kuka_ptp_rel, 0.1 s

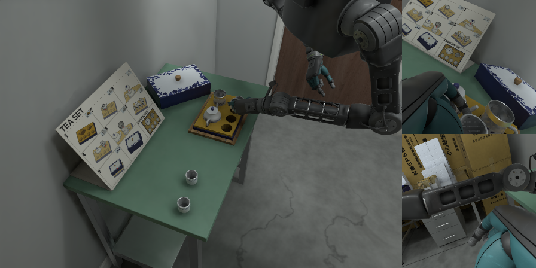R joints -40 48 -79 132 -73 -28 113, -68 66 172, -27 75 -61, 94 34 0, 39, tips 15 10 124, 15 84 126, 6 44 74, -10 40 66. L joints -24 19 -42 115 15 -23 48, 263 -93 92, -8 -82 -57, -100 10 0, 23, tips 15 -20 124, 16 -73 125, 6 -44 63, -10 -42 56. Torso joints 474. Base. Camera 810 802 970, -27 -64 -72, -92 40 0

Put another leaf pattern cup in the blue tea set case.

R: PTP_REL {A1 -0.02, A2 0.00, A3 -0.01, A4 -0.01, A5 -0.05, A6 0.00, A7 0.03}
L: GRIP(8.0)
L: SET_middle({middle_x 0.0, middle_y -1.0, middle_z -0.9})
L: SET_ring({ring_x 0.0, ring_y -1.8, ring_z -1.4})
